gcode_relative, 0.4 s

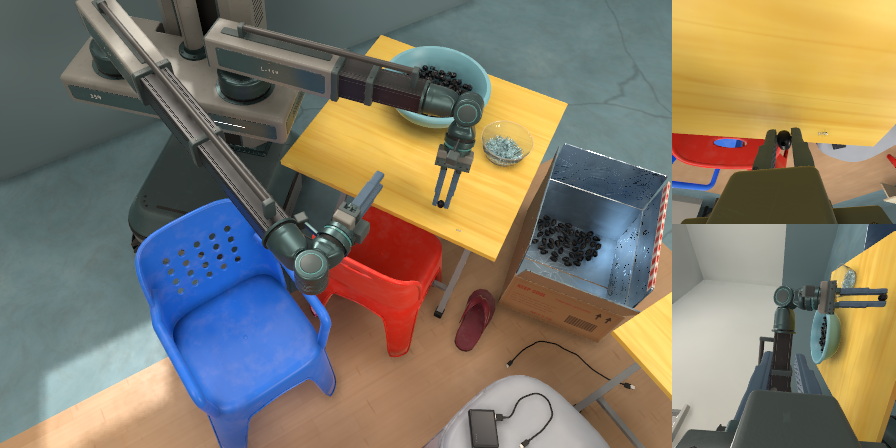R 357 568 808, -95 30 0, 0 0 -100, 26. L 205 712 591, 42 -3 -91, 4 100 -2, 17. Camera 1040 642 1693, -54 -12 -84, -25 97 2

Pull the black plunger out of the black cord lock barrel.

T1 G91 G1 X-29.6 Y3.2 Z-0.2 A0.0 B0.0 C1.4 S25.7
T2 G91 G1 X-19.6 Y-59.7 Z44.4 A14.2 B-17.3 C-18.0 S14.0
